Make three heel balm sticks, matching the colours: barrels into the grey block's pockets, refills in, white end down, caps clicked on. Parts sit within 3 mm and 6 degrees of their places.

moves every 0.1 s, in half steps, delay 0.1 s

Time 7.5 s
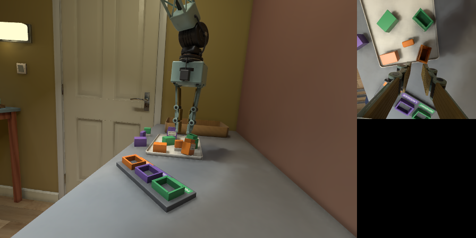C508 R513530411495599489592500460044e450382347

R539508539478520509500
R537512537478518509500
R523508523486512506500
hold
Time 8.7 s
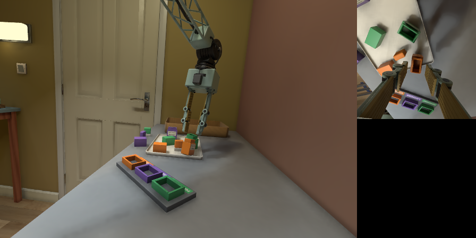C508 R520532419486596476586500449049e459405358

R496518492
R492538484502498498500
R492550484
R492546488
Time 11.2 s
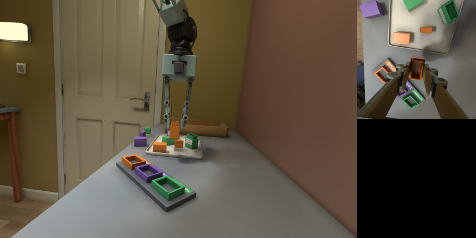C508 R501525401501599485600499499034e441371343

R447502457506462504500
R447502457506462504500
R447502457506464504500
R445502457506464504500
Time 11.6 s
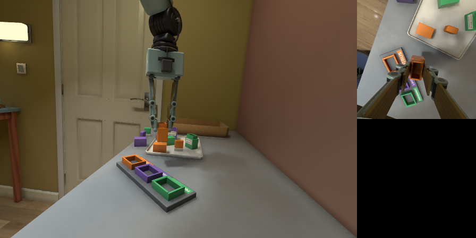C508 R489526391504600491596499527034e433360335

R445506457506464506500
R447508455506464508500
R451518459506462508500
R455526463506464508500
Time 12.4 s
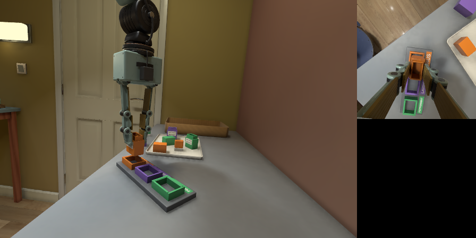C508 R472534378500600500575500566034e429352327

hold
hold
hold
hold
hold
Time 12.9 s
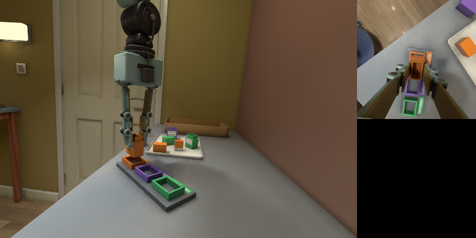C508 R472534378500600500575500566034e429352328

R498500500
hold
hold
hold
R500514498
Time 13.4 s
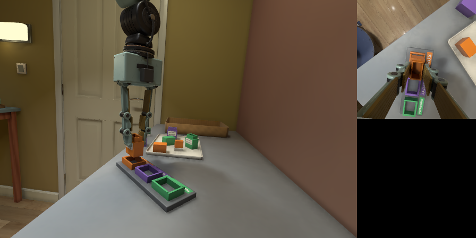C508 R472534378500600500575500566034e429352328

R500526498
R500534500
R500528500
R500526500
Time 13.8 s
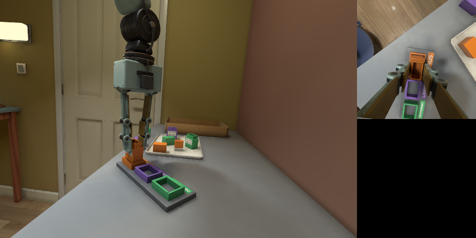C508 R472540377500600500575501566034e432355331

R500520500
R500510500
hold
R500502500502500500500
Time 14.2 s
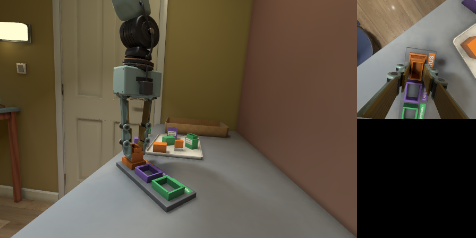C508 R472543377500600499575500566034e432357332

hold
hold
R500504500500500500517
hold
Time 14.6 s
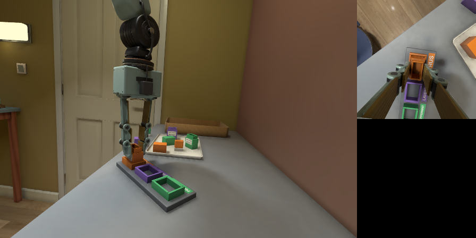C508 R472543377500600500575500566034e433357332

hold
hold
R500496500
R500478500
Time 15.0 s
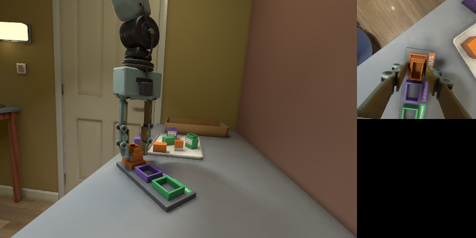C508 R472543377500600500575500566051e433357332

R500456502
R510432512
R521424526500502500500
R541436549500504500500
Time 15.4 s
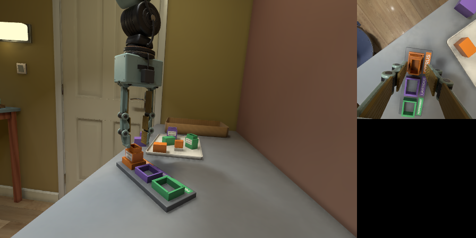C508 R474530380500600501575499566051e428351326

R554460569498504500500
R566482582498504502500
R568494584500504500500
R570500584502504498500
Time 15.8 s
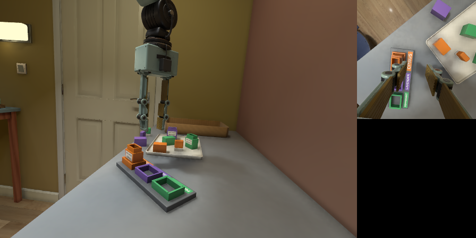C508 R487524395499600499577501564051e432357332

R568506586502504498500
R568508586502504498500
R568508586504504498500
R568508586504504496500
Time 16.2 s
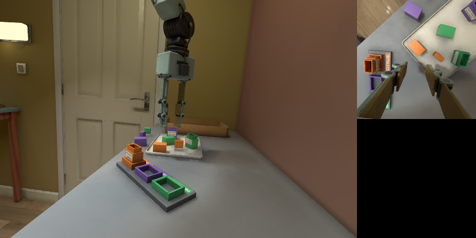C508 R501525413498600499579502561051e441370342

R570508584504504496500
R568510584504504496500
R566512582504504496500
R560524575504504496500
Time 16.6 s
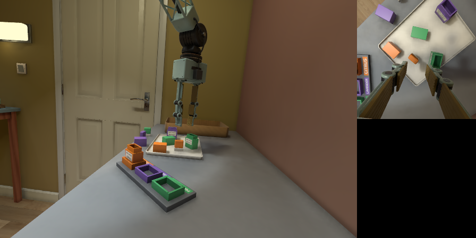C508 R515526430499600499581502559051e449386352

R551536563504504496500
R533540541
R514536518
R502520504
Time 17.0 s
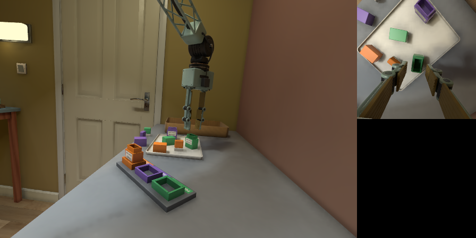C508 R523533439499600499582502558051e454400358

hold
R500500500
hold
hold
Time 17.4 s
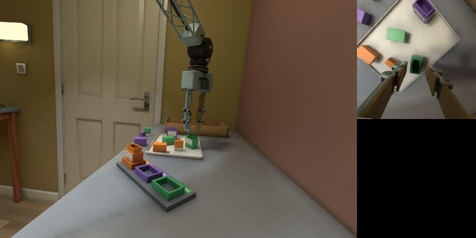C508 R523534440500600500582500558051e454399358

hold
R500520500
R500538498
R502548500
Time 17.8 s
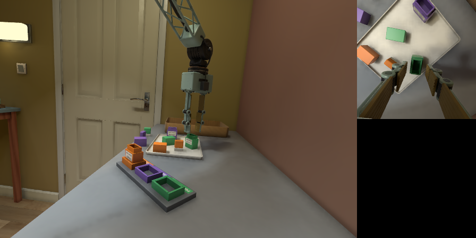C508 R523538439500600500582500558051e454400359

R502542500
R500532500
R498522500500500500474
R500510500
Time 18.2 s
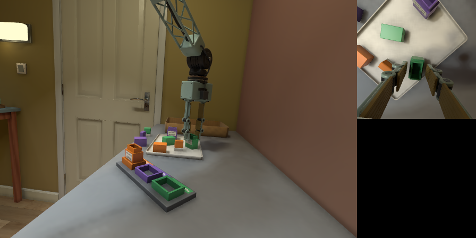C508 R523545439500600500582500558051e456404360

R500506500
hold
hold
hold
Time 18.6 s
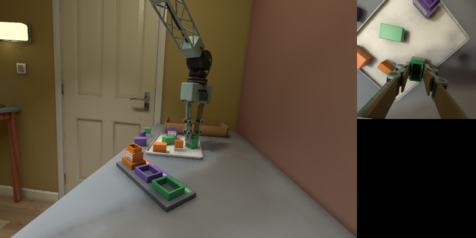C508 R523546439500600500582500558034e456405360

hold
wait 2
R500478498
R498454494
R493432472500498500500
